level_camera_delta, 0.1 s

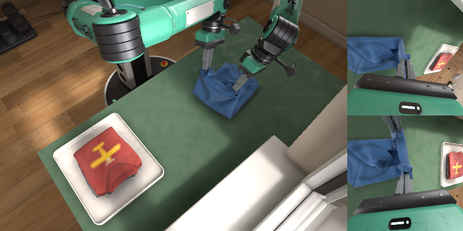R 92 704 598, -9 87 -48, -62 -43 -65, 2. L 188 703 508, -41 89 -20, -62 -43 -65, 5. Base. Camera 846, -3 87 50, 100 3 0

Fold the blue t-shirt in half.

R512506512497500503498 L512506512497501503502 B500500500
